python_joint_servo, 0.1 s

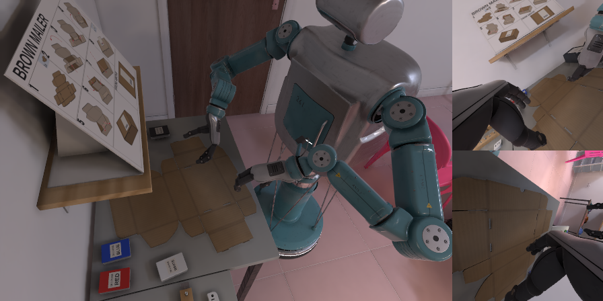R joints 47 38 -52 122 35 -70 -58, 514 -120 123, 79 -18 -59, -10 91 -41, 88, tips 16 -5 125, 21 98 127, 4 99 125. L joints 53 56 -55 140 33 -69 64, 444 133 182, 17 -25 -95, -94 25 -23, 65, tips 15 -7 125, 21 -87 126, 4 -86 125. Torso joints 281. Base. Camera 776 473 822, -38 -56 -73, -87 48 9
right.servo_j([0.828, 0.658, -0.916, 2.126, 0.613, -1.230, -1.013])
right.gripper.move(0.088)
right.move_thumb(0.016, -0.005, 0.125)
right.move_index(0.021, 0.098, 0.127)
right.move_middle(0.004, 0.099, 0.125)
left.servo_j([0.927, 0.974, -0.953, 2.445, 0.581, -1.209, 1.112])
left.gripper.move(0.065)
left.move_thumb(0.015, -0.007, 0.125)
left.move_index(0.021, -0.087, 0.126)
left.move_middle(0.004, -0.086, 0.125)
torso.move(0.281)
base.move(0.000, 0.000, 0.000)

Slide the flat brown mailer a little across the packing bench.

right.servo_j([0.869, 0.595, -0.859, 1.995, 0.804, -1.273, -0.953])
right.gripper.move(0.087)
right.move_thumb(0.016, -0.005, 0.124)
right.move_index(0.021, 0.100, 0.126)
right.move_middle(0.004, 0.098, 0.126)
left.servo_j([0.783, 0.936, -1.009, 2.442, 0.369, -1.071, 1.121])
left.move_thumb(0.015, -0.006, 0.125)
left.move_middle(0.004, -0.087, 0.125)
